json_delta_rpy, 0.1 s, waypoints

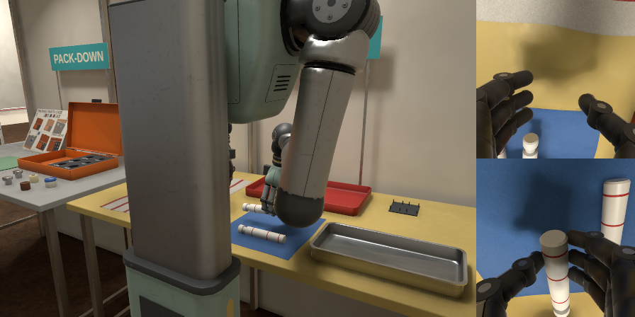R 340 20 869, 1 12 -99, -100 3 0, 21, tips 0 -20 144, 23 19 146, 0 19 147, -23 19 147. L 379 252 900, 0 0 -100, 100 -1 0, 48, tips 0 34 145, 23 -32 146, 0 -32 146, -23 -32 146. Base. Camera -556 -424 1281, 81 53 -24, 54 -84 -2

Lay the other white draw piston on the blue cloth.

{"right": {"position": {"x": -12.8, "y": 11.8, "z": -17.7}, "rotation": {"roll": 0.4, "pitch": 0.3, "yaw": -1.8}, "grip": 0.06, "thumb": {"thumb_x": 0.0, "thumb_y": 14.8, "thumb_z": -6.0}, "index": {"index_x": 0.0, "index_y": -6.4, "index_z": -2.0}, "middle": {"middle_x": 0.0, "middle_y": -9.8, "middle_z": -3.1}, "ring": {"ring_x": 0.0, "ring_y": -7.5, "ring_z": -2.8}}, "left": {"position": {"x": -0.2, "y": -0.8, "z": 0.2}, "rotation": {"roll": 0.1, "pitch": 0.0, "yaw": 0.0}, "thumb": {"thumb_x": 0.0, "thumb_y": -0.1, "thumb_z": 0.1}, "index": {"index_x": 0.0, "index_y": -0.1, "index_z": 0.4}, "middle": {"middle_x": 0.0, "middle_y": -0.1, "middle_z": 0.4}, "ring": {"ring_x": 0.0, "ring_y": -0.1, "ring_z": 0.4}}, "base": {"forward": 0.2, "left": 0.8, "turn_left": 0.0}}
